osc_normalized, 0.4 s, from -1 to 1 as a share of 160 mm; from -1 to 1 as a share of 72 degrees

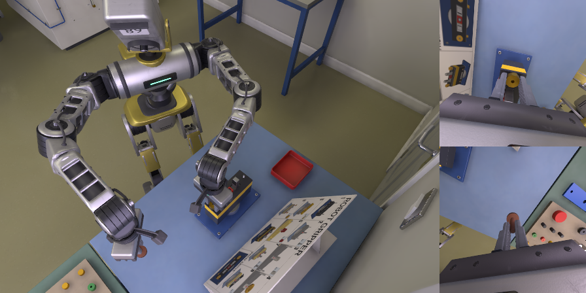R 588 -245 193, 0 0 -100, 90 -44 0, 11. L 541 -5 134, 0 0 -100, -94 -34 0, 26. Base. Camera 887 -154 965, -52 26 -81, 44 90 0

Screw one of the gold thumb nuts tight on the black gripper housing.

[0.000, 0.000, 0.000, 0.000, 0.000, 0.000, 0.89, 0.000, 0.000, 0.000, 0.000, 0.000, -0.714, 0.75, 0.000, 0.000, 0.000]
